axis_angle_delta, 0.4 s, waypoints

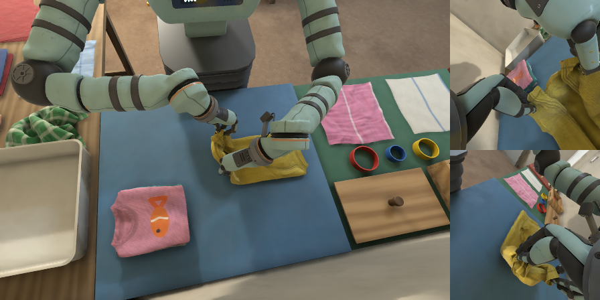R 393 -5 120, -1 -8 -100, 16 98 -8, 0, tips 10 34 104, 18 39 104, 3 45 105. L 510 -4 116, 0 -8 -100, -16 98 -8, 2, tips 13 -28 106, 18 -42 106, 5 -43 107. Base. Camera 681 -76 681, -37 11 -92, 16 98 6

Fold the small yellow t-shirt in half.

right position: 0.0 3.2 1.4; rotation: -1.00 -0.10 -0.01 2.0; thumb: 0.5 2.0 -0.8; index: -0.2 -0.9 -0.4; middle: 0.1 -0.6 -0.2
left position: 0.0 2.9 1.2; rotation: -0.97 -0.09 -0.23 2.6; gripper: 0.0; thumb: 0.2 -2.4 -0.9; index: -0.2 1.5 -0.6; middle: -0.2 0.9 -0.4
base: 0.0 0.0 0.0
